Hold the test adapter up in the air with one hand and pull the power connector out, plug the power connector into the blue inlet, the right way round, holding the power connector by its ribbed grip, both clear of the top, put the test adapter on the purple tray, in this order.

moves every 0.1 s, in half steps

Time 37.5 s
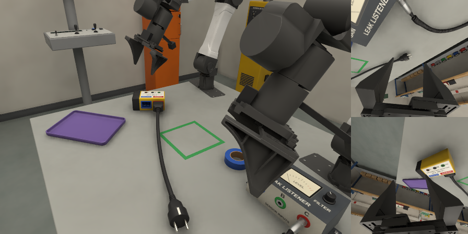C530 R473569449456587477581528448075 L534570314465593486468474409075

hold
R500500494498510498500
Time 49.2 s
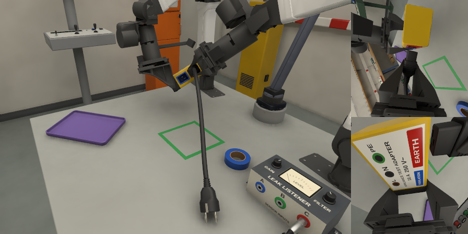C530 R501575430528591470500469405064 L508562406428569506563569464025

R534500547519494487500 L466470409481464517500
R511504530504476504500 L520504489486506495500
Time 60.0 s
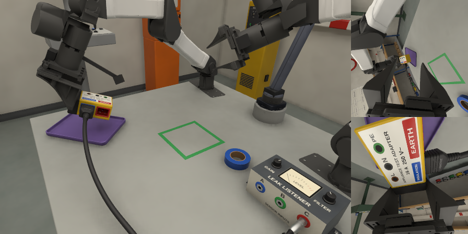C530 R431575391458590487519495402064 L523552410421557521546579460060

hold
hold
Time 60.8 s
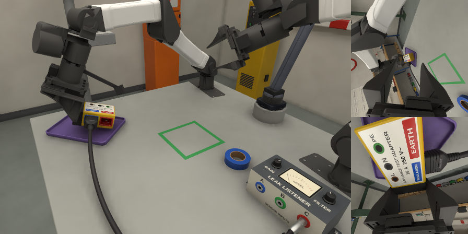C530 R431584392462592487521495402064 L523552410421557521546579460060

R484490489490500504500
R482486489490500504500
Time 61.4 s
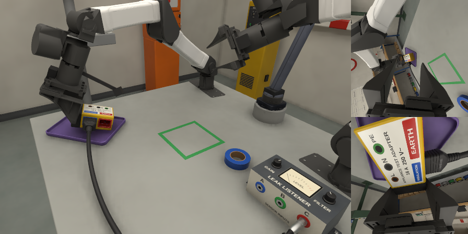C530 R430585391461591485522493403065 L523552410421557521546579460060

hold
R490484492
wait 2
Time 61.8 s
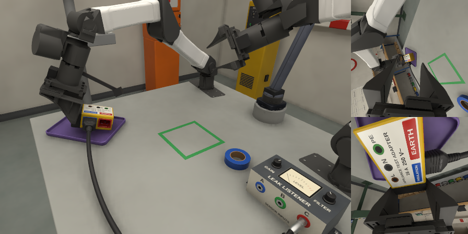C530 R430585391461591485522493403064 L523552410421557521546579460060

R488488493492502504508
R486496493
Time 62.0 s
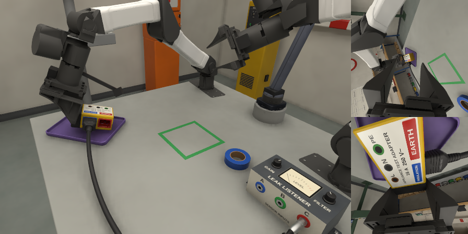C530 R429585391461591485521493403065 L523552410421557521546579460060

R482508489
R477518487
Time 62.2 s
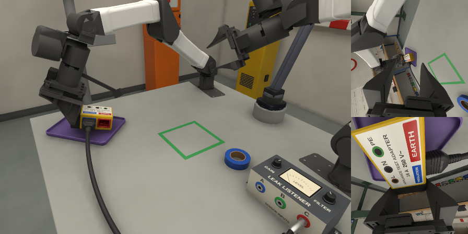C530 R429586391461591485521493403065 L523552410421557521546579460060

R477524485
R477526485
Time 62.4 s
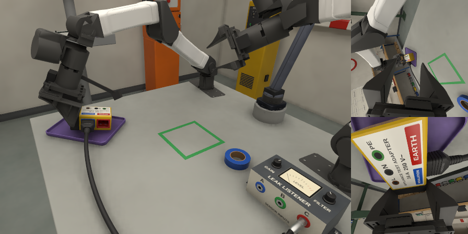C530 R428588391461591485521493403065 L523552410421557521546579460060

R479520485
hold
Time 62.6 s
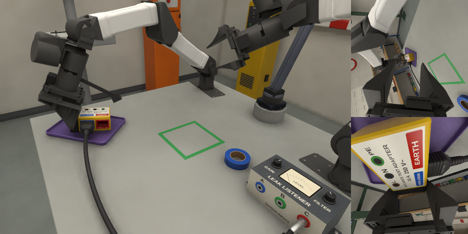C530 R428590391461591485522493403065 L523552410421557521546579460060

hold
hold
R485512487
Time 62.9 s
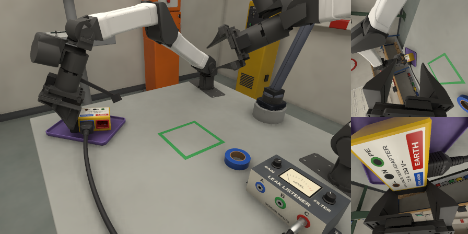C530 R428590391461591485522493403065 L523552410421557521546579460060

R485518487
R486520489
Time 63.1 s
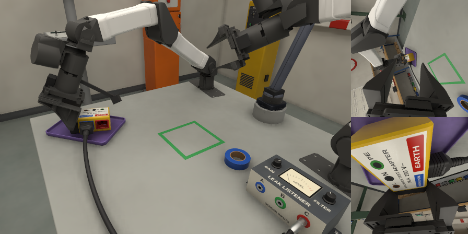C530 R427591391460591485522493403065 L523552410421557521546579460060

R488514491494502502511
R490512490
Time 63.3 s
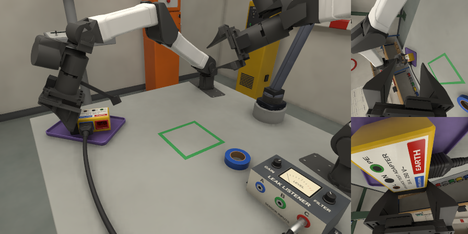C530 R427591391460590485521493403073 L523552410421557521546579460060

hold
hold
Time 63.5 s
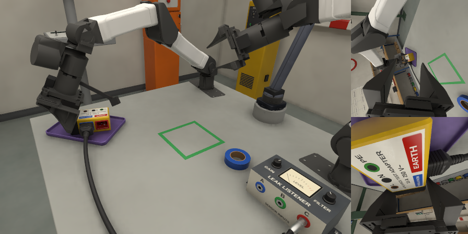C530 R426591390459590484521492403075 L523552410421557521546579460060

R498508496
R504492500
R510466506496500500500
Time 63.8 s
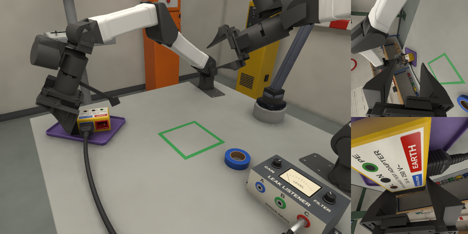C530 R426591390459590484521492403075 L523552410421557521546579460060

R520430511496500502500
R531392515496502504500
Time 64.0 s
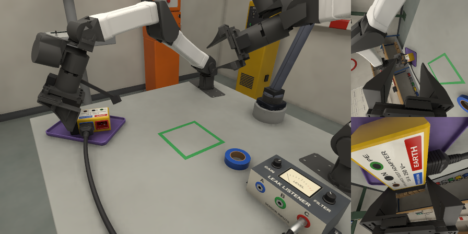C530 R428588391460590483522492403075 L523552410421557521546579460060

R531370517496502506500
R533370513
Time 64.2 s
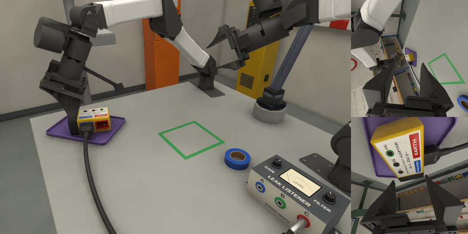C530 R431579393459590484521492403075 L523552410421557521546579460060

R526390505496500508500
R522416503
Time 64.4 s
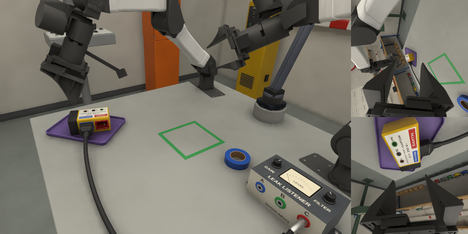C530 R432571393458589483521492403075 L523552410421557521546579460060

R516446503
R508464502496502504500
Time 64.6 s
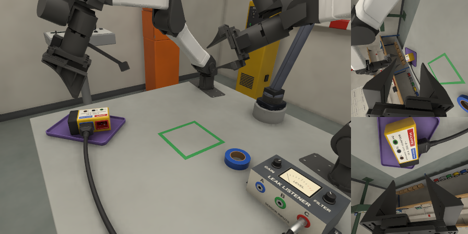C530 R434566394457589483522492403075 L523552410421557521546579460060

hold
hold
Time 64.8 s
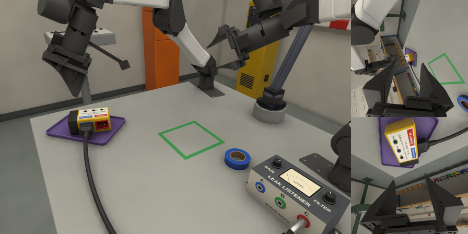C530 R435565394457589483521491403075 L523552410421557521546579460060

hold
R502482500
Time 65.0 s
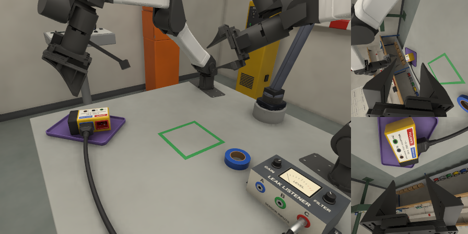C530 R435565394457589483521491403075 L523552410421557521546579460060

hold
hold
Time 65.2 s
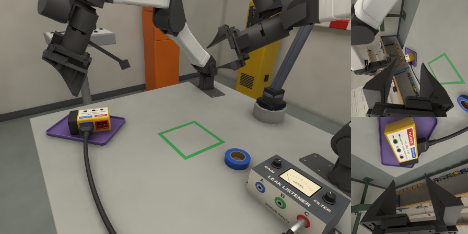C530 R435565394457589483521491403075 L523552410421557521546579460060

hold
hold
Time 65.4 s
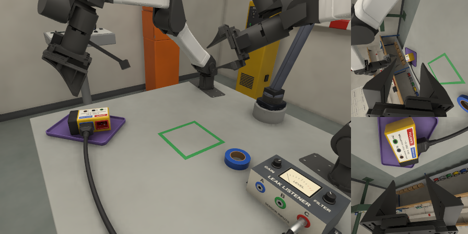C530 R435565394457589483521491403075 L523552410421557521546579460060

hold
hold
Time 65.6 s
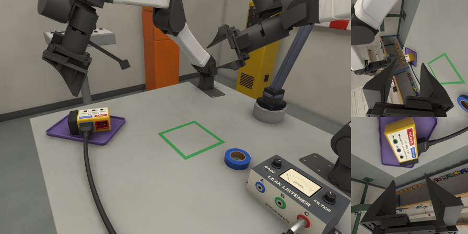C530 R435565394457589483521491403075 L523552410421557521546579460060

done
